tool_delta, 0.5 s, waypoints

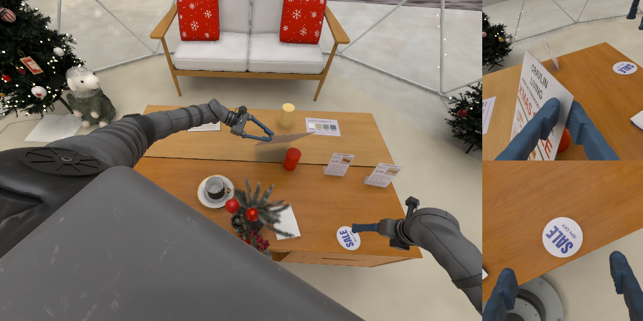R 460 713 172, 7 98 19, 94 0 -33, 110. L 120 641 555, 91 36 -21, -34 35 -87, 7. Camera 1414, 0 83 56, 100 0 0

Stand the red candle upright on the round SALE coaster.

R500500500 L508511503496503499493
